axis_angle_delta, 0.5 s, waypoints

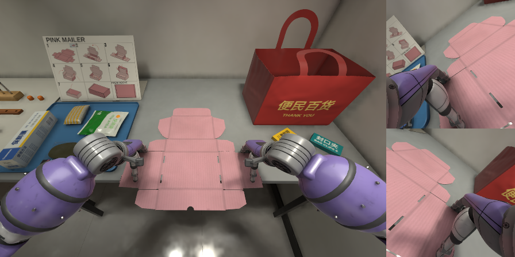R 437 -196 780, -9 0 -100, 100 0 -9, 96, tips 15 -12 123, 21 106 124, 4 107 125, -13 107 122. L 439 189 780, -9 0 -100, -100 0 9, 96, tips 15 12 123, 21 -106 124, 4 -107 125, -12 -107 122. Base. Head 0 49. Camera 178 0 1264, 66 0 -75, 0 -100 0

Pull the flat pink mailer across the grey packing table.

right position: 4.5 2.7 3.8; rotation: 0.08 -0.96 0.28 2.7; thumb: 0.0 0.0 0.0; index: 0.0 0.0 0.0; middle: 0.0 -0.1 0.0
left position: -0.1 0.0 2.6; rotation: -0.22 -0.37 -0.90 9.9; gripper: 7.7; thumb: 0.0 -1.4 0.1; index: 0.0 1.5 0.1; middle: 0.0 1.6 0.0; ring: 0.0 1.4 0.0
base: 0.0 0.0 0.0
